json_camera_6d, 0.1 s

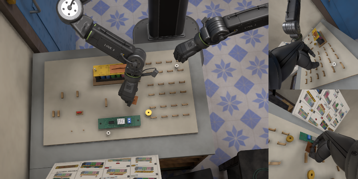R -10 42 1351, 5 37 93, -39 86 -33, 0, tips 14 32 90, 16 44 92, 6 37 55, -8 33 50, -18 33 45. L 187 -128 1326, -7 45 89, 97 -18 17, 11, tips 12 -23 105, 13 -56 106, 5 -37 62, -8 -34 55, -18 -33 50. Base. Camera 1364, -6 -32 -95
{"right": {"position": [-0.010, 0.042, 1.351], "rotation": [0.921, 0.344, -0.182, -0.387, 0.863, -0.325], "gripper": 0.000, "thumb": [0.014, 0.032, 0.090], "index": [0.016, 0.044, 0.092], "middle": [0.006, 0.037, 0.055], "ring": [-0.008, 0.033, 0.050], "little": [-0.018, 0.033, 0.045]}, "left": {"position": [0.187, -0.128, 1.326], "rotation": [-0.237, -0.876, 0.420, 0.969, -0.183, 0.165], "gripper": 0.011, "thumb": [0.012, -0.023, 0.105], "index": [0.013, -0.056, 0.106], "middle": [0.005, -0.037, 0.062], "ring": [-0.008, -0.034, 0.055], "little": [-0.018, -0.033, 0.050]}, "base": [0.000, 0.000, 0.000]}

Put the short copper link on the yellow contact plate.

{"right": {"position": [-0.059, -0.012, 1.358], "rotation": [0.973, 0.190, -0.133, -0.226, 0.902, -0.367], "gripper": 0.000, "thumb": [0.016, 0.036, 0.088], "index": [0.016, 0.041, 0.089], "middle": [0.006, 0.037, 0.056], "ring": [-0.008, 0.034, 0.050], "little": [-0.017, 0.033, 0.045]}, "left": {"position": [0.187, -0.128, 1.326], "rotation": [-0.237, -0.876, 0.420, 0.969, -0.184, 0.164], "gripper": 0.011, "thumb": [0.012, -0.023, 0.105], "index": [0.013, -0.056, 0.106], "middle": [0.005, -0.037, 0.062], "ring": [-0.008, -0.034, 0.056], "little": [-0.018, -0.033, 0.050]}, "base": [0.000, 0.000, 0.000]}
